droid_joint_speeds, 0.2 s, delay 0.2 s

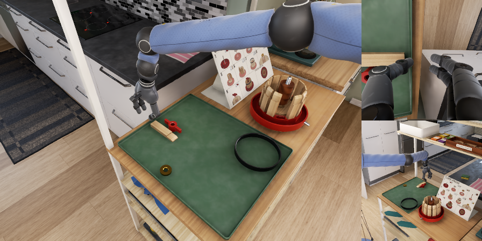R joints 79 4 -98 45 -65 -7 115, 1026 26 52, 20 5 -98, 95 25 20, 40, tips 0 -32 176, 15 30 178, -15 30 178. Torso joints 904. Base. Camera 296 295 736, 61 -38 -69, -53 -85 -1

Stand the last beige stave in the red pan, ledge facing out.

[0.00, 0.01, 0.00, 0.02, 0.00, -0.01, 0.01, 0.74, 0.000, 0.000, 0.000, 0.000, 0.000, 0.000, 0.000, 0.000, 0.000, 0.000, 0.000, 0.000, 0.00]
